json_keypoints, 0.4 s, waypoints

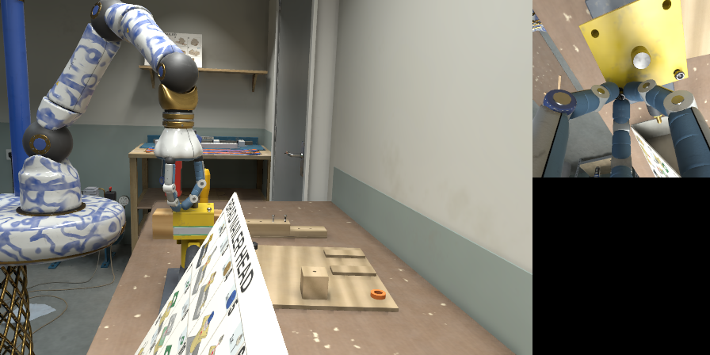R 392 -289 189, 0 -1 -100, 63 -78 1, 7, tips 0 -11 146, 10 6 146, -10 6 146. Base. Camera 436 -1140 400, 15 97 -18, 99 -14 3
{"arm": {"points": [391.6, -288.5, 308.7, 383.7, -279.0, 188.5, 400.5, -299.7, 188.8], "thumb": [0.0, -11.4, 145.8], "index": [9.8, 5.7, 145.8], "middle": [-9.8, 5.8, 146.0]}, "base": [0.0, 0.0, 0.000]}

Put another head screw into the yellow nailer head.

{"arm": {"points": [388.0, -289.6, 308.6, 382.2, -282.8, 188.6, 394.9, -298.3, 188.7], "thumb": [0.0, -7.3, 143.8], "index": [2.9, 1.7, 142.9], "middle": [-3.2, 1.8, 142.8]}}
